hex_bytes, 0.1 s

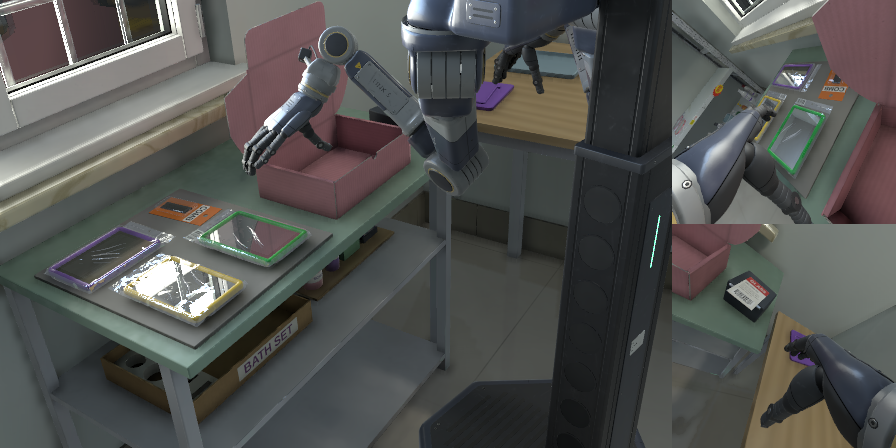R 378 607 1620, 0 100 0, -68 0 73, 96, tips 15 -12 123, 21 106 124, 4 106 125, -13 107 122, -28 104 102. L -133 597 1258, 0 100 0, 91 0 42, 96, tips 15 34 109, 21 -127 109, 4 -128 110, -13 -129 106, -29 -121 88. Base. Camera 747, -4 51 86, 100 7 0

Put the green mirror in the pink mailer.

8008008008008008000008008008008008008008008008008008008008008008007D97648437FC7FD71D000800800800800800800800800800800800800800800800800800800
